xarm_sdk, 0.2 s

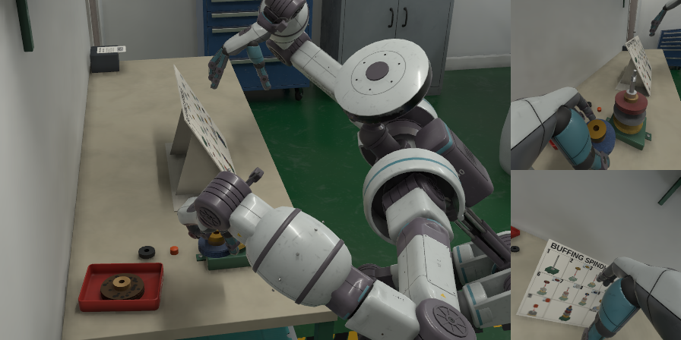R 590 -119 287, 0 0 -100, 100 0 0, 119, tips 21 -14 152, 30 130 154, 6 130 154. L 587 421 135, -21 -36 -91, -86 50 0, 48, tips 21 -10 153, 22 -103 155, 9 -55 80. Camera 388 1635 961, 8 -88 -47, -100 -9 0
right.set_servo_cartesian([590.4, -118.8, 286.9, 179.9, 0.0, 90.0])
right.set_gripper_position(850)
right.move_thumb(21.3, -13.5, 151.9)
right.move_index(29.9, 129.6, 153.6)
right.move_middle(5.7, 130.1, 154.5)
left.set_servo_cartesian([586.6, 421.0, 134.7, -179.8, -24.8, -120.3])
left.set_gripper_position(344)
left.move_thumb(21.2, -10.4, 153.3)
left.move_index(21.7, -103.3, 154.8)
left.move_middle(8.6, -54.6, 79.6)

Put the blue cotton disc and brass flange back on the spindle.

right.set_servo_cartesian([590.3, -118.8, 286.8, 179.9, -0.1, 90.0])
right.move_thumb(21.3, -13.4, 152.0)
right.move_index(30.0, 129.5, 153.6)
left.set_servo_cartesian([571.2, 406.8, 185.1, -180.0, -25.0, -120.4])
left.set_gripper_position(235)
left.move_thumb(22.5, -29.5, 152.3)
left.move_index(23.5, -84.8, 153.7)
left.move_middle(8.6, -54.7, 79.4)
